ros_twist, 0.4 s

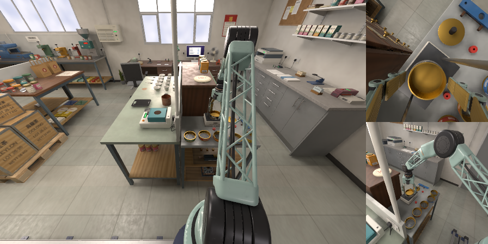R 597 -735 111, 0 0 -100, -99 17 0, 124. Base. Camera 45 155 805, 59 -50 -63, -65 -76 0

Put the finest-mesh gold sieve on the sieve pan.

twist: {linear: {x: -0.004, y: 0.003, z: 0.030}, angular: {x: 0.00, y: 0.00, z: 0.00}}
gripper: {position: 0.124}
cmd_vel: {linear: {x: 0.000, y: 0.000}, angular: {z: 0.000}}
